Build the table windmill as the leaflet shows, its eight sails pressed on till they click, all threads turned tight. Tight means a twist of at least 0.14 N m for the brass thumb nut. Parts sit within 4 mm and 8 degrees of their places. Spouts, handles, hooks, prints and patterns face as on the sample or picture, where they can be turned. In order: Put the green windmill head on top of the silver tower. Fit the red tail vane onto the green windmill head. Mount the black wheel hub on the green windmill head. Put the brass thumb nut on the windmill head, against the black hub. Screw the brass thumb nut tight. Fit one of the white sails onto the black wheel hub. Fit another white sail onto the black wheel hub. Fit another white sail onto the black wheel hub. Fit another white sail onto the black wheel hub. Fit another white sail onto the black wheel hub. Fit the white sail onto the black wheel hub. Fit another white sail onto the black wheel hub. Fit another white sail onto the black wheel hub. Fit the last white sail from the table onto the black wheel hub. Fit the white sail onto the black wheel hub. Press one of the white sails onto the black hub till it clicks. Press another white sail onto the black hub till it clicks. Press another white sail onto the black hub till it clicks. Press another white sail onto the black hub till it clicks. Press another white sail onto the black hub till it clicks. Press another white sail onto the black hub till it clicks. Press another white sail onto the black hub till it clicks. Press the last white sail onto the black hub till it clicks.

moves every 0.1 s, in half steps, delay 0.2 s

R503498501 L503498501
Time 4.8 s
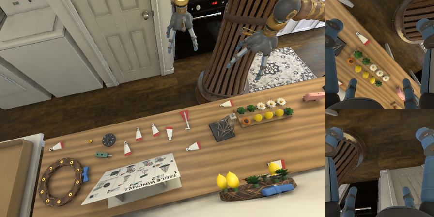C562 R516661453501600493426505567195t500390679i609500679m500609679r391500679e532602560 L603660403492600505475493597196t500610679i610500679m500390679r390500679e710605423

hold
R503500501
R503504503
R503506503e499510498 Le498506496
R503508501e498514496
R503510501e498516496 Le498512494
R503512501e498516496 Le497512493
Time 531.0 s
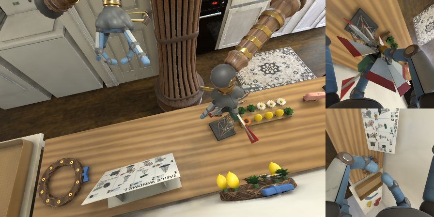C562 R451600352494576436440446441017t500481663i646500658m500518663r354500657e366582435 L568668343536593512465501594035t500527679i643500660m500473678r354500658e606557405

Lt500488500m500511500
Lt500494500m500507500
Lt500487492i497500503m500519489r503500503
Lt500474481i493500506m500537471r508500506
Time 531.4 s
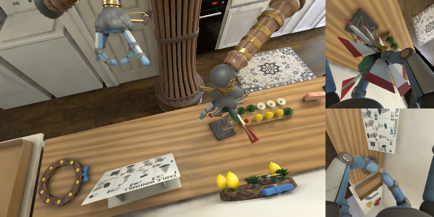C562 R451600352494576436440446441017t500481663i646500658m500518663r354500657e366582435 L568668343536593512465501594018t500518679i646500658m500481679r354500658e606557405

Lt500465471i492500506m500547455
L505496502499500507500t500463468i492500506m500550450r508500506e507498501
L509494505495500515500i492500506r508500506
L515492509490500523500i492500505m500550450r508500505
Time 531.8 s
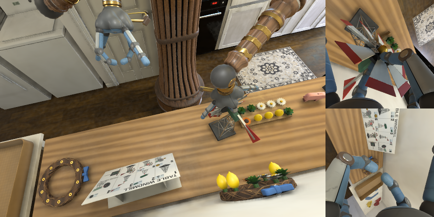C562 R451600352494576436440446441017t500481663i646500658m500518663r354500657e366582435 L568669342535593512465501594011t500515677i638500664m500484676r362500664e606557405

L517494510489500531500i492500505r508500505
L519494510488500535500t500464470i492500505r508500505
L516494508489502532500i492500505r508500505e581504534
L511496506493502525500i491500505r509500505
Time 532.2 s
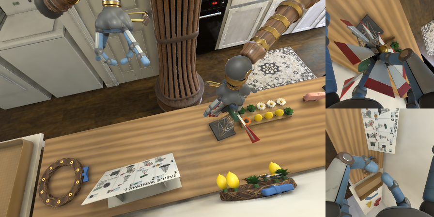C562 R451600352494576436440446441017t500481663i646500658m500518663r354500657e366582435 L570668343518598505465501594011t500514676i629500670m500484676r371500670e620554409

L506496504493500516500i491500504r509500504
hold
L502496504i495500502r504500502
hold
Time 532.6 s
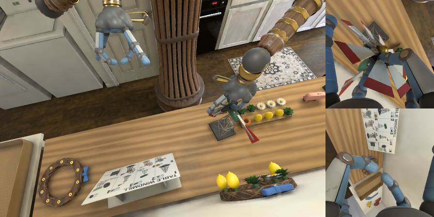C562 R451600352494576436440446441017t500481663i646500658m500518663r354500657e365583435 L572668344502600499465502594011t500514676i619500675m500484676r382500675e634554415

hold
Lt500475482m500537470
Lt500494497i501500500m500510495
Lt500501500m500499500r499500499
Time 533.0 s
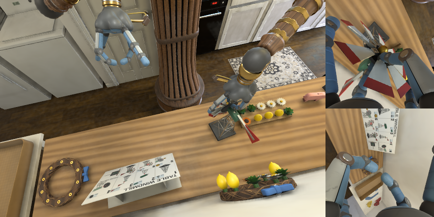C562 R451600352494577436440446441017t500481663i646500658m500518663r354500657e365582435 L572668344502600499465502594011t500514676i616500677m500484676r384500677e635554416

Lt500501500
Lt500501499m500499499
Lt500501499m500499499
Lt500507500i508500496m500493500r492500496
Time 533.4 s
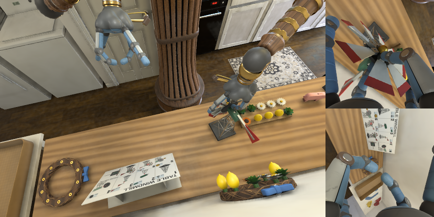C562 R451600352494576436440446441017t500481663i646500658m500518663r354500657e365582435 L572668344502600499465502594017t500517677i617500676m500481678r384500676e635554416

Lt500516501i517500490m500485501r482500490
Lt500521502i517500490m500481502r482500489
Lt500520501i516500489m500480501r485500491
Lt500512501i512500491m500487501r489500493
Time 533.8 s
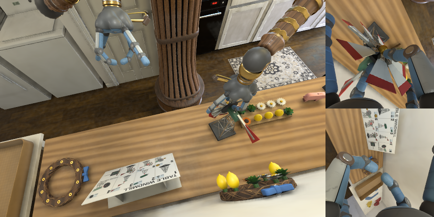C562 R451600352494576436440446441017t500481663i646500658m500518663r354500657e365582435 L572667344502600499465502594037t500529678i627500671m500472677r372500670e635554416

Li510500493r492500494
Lr494500495
Li504500497m500498500
Lr495500496
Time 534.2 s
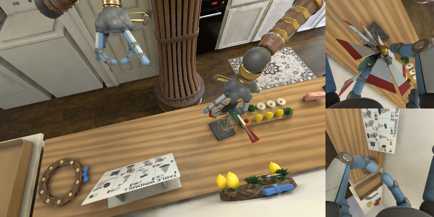C562 R451600352494576436440446441017t500481663i646500658m500518663r354500657e365582435 L572668344502600499465501594068t500544679i643500660m500457679r358500661e635554416

Li501500499r496500496
hold
hold
L502496504i502500498
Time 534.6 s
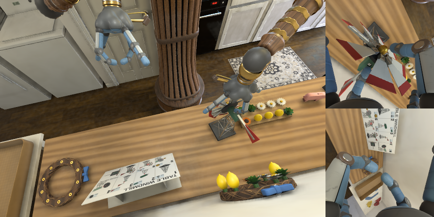C562 R451600352494576436440446441017t500481663i646500658m500518663r354500657e365582435 L572668344502600499465501594070t500545679i645500659m500455679r355500658e635554416

L502488504
L502478504
L502462504
L502444504e497470503
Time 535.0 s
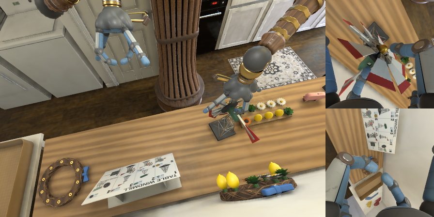C562 R451600352494576436440446441017t500481663i646500658m500518663r354500657e365582435 L572666344502600499465502594070t500545679i644500659m500455679r354500657e635554416

L501424502e495460504
L499412503i503500497e499458509
L502410504e499460509
L502414504e500462511
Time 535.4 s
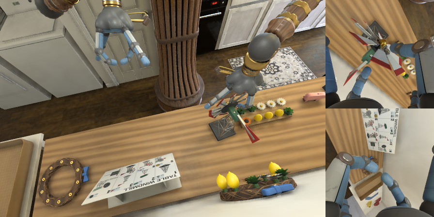C562 R451600352494576436440446441017t500481663i646500658m500518663r354500657e365582435 L571653344502600499465502594070t500545679i644500660m500455679r354500657e636547418

L502428504e496470506
L501444502e493478503
L501462502e494488500
L501478502e495498498
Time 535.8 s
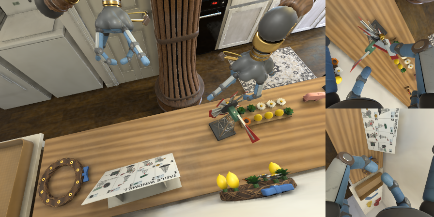C562 R451600352494576436440446441017t500481663i646500658m500518663r354500657e365582435 L571636344502600499465502594070t500545679i644500660m500455679r354500657e636537421

L502490504e494502496
Le494502496
hold
hold
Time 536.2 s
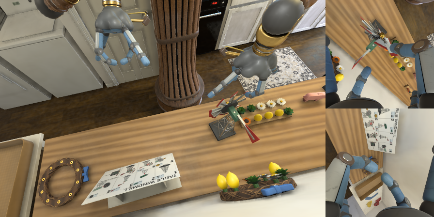C562 R451600352494576436440446441017t500481663i646500658m500518663r354500657e365583435 L571632344502600499465501594070t500545679i644500660m500455679r354500657e636534422

hold
hold
L503500503
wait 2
L503498503
hold
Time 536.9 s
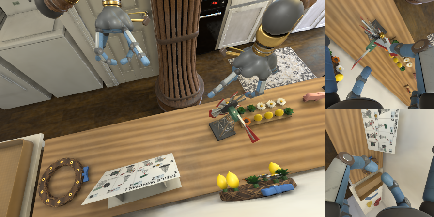C562 R451600352494576436440446441017t500481663i646500658m500518663r354500657e365582435 L571632344502600499465501594070t500545679i644500660m500455679r354500657e636534422

hold
L502498504
hold
hold
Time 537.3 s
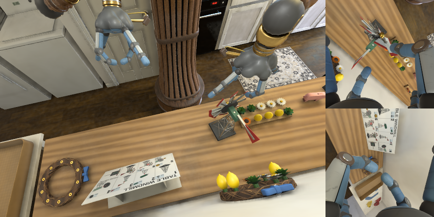C562 R451600352494576436440446441017t500481663i646500658m500518663r354500657e365582435 L571632344502600499465501594070t500545679i644500660m500455679r354500657e636534422

hold
hold
hold
hold
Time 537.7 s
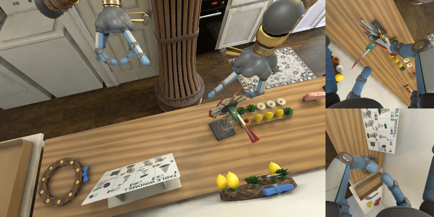C562 R451600352494576436440446441017t500481663i646500658m500518663r354500657e365582435 L571632344502600499465501594070t500545679i644500660m500455679r354500657e636534422

done
